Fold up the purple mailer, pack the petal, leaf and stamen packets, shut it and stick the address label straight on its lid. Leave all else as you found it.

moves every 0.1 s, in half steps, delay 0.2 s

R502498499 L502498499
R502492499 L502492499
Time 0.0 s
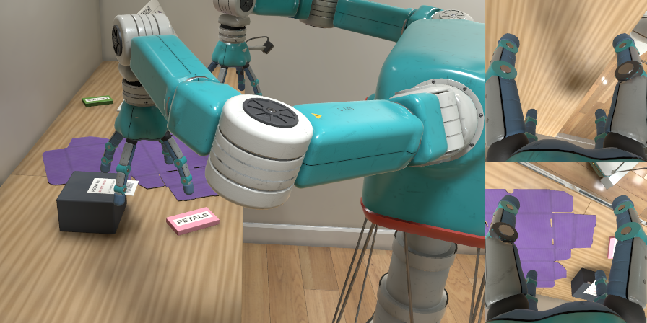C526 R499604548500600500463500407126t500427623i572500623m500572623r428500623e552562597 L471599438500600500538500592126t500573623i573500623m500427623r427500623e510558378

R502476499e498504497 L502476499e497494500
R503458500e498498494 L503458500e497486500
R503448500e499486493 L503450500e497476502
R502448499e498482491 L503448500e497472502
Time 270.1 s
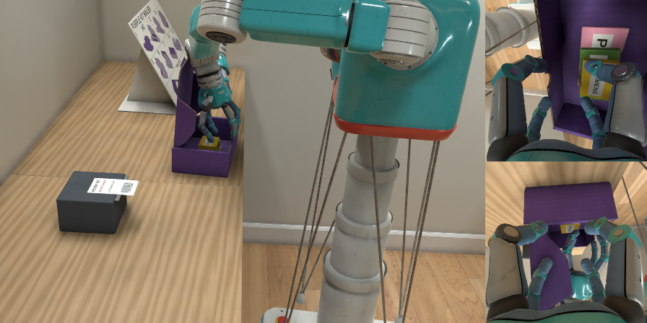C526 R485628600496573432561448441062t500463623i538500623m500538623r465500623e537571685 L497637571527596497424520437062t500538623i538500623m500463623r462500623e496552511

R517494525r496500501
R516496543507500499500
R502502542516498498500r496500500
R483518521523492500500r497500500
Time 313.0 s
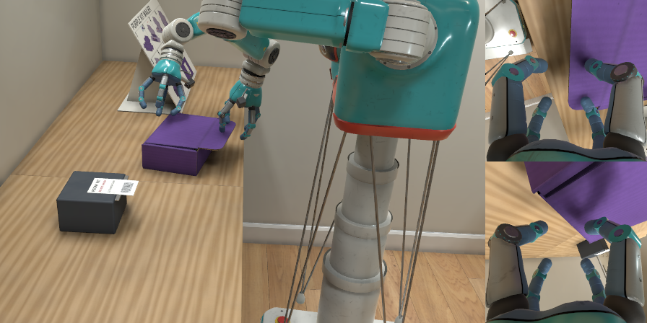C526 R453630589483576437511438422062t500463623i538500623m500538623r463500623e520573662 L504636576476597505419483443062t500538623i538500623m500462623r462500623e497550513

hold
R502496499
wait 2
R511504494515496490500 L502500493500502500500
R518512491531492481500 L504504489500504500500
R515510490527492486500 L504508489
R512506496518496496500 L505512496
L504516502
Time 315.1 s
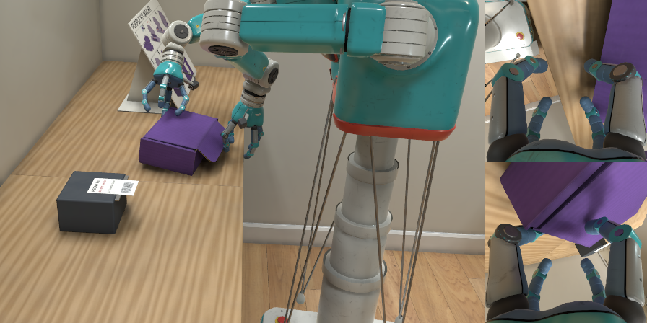C526 R455630589488569428498428431062t500462623i538500623m500538623r463500623e523578664 L507649574481598504418486445062t500538623i538500623m500462623r464500622e497559513

R500496503479512486500 L477466506503500510500r495500501
R501498502480512485500 L475458507502500509500t500502500r493500501
R504500499485510484500 L472454507501500507500r492500501
R505498496491506489500 L475454507501498507500t500503500r491500501
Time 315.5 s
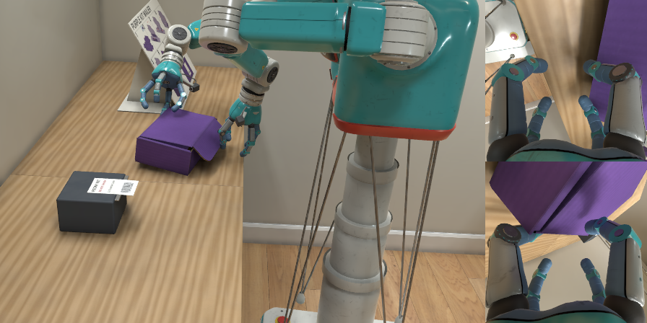C526 R453629591485558420485419444063t500461623i538500623m500538623r463500623e525582664 L504645574476597505418482445060t500536623i538500623m500462623r467500623e497555513

L475458507502498506500r490500501
L468472508502500506500t500503500r490500501
R505498496499500498500 L461486508r490500501e500490500
L459494509501500504500t500502500r491500501e501496504
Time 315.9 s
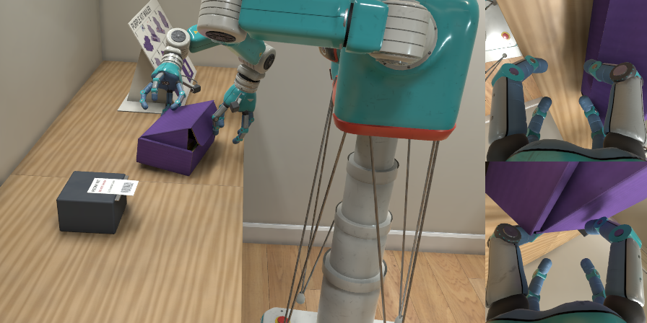C526 R453629592485554417479417449063t500461623i538500623m500538623r463500623e525583664 L499637575472596506419480445062t500538623i538500623m500462623r464500623e496550511

Rt500502500 L463494508t500499500e501500504
L478494504
L490496503
hold
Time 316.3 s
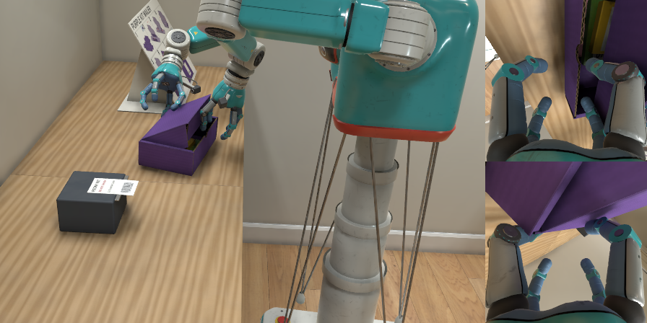C526 R453630592486554417479417449063t500461623i538500623m500538623r463500623e525584664 L491636577470595507419478445063t500539623i538500623m500462623r460500624e496549511

Rt500502500 L498496501r497500499
L498496501499498498500
R506496495504498502500 L500494500498498494500r498500499
R506498495508494507500 L503492500497500490500r498500500
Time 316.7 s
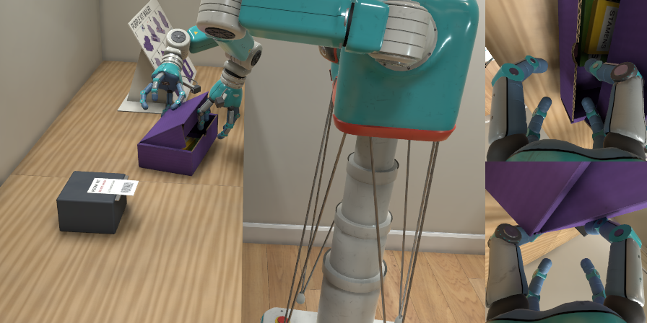C526 R453630591486554417478416449063t500462623i538500623m500538623r463500623e525584664 L491636577470595507419478445062t500538623i538500623m500462623r459500624e496550512

R506498495510492510500t500502500 L504492499497500487500r499500500
R508498494512492509500 L504492499497498487500
R506498495511492507500 L503494498498498491500
R506500495511492507500 L502496499499498496500r501500500
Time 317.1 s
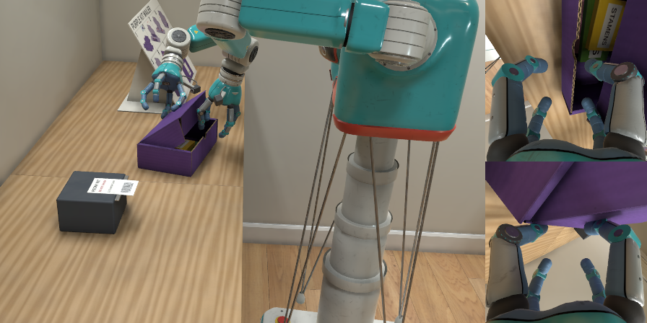C526 R453630591486558419485418444062t500463623i537500623m500538623r463500623e525582664 L492635577477597505418484445062t500538623i538500623m500462623r460500623e496550511

R506502495511494507500i503500501 L503496500499500496500
R506502495513494507500t500499499i504500501 L504496499499500498500
R505504496512492506500i505500501 L504498499501498507500
R505504496512492506500t500499500 L504500499504498515500
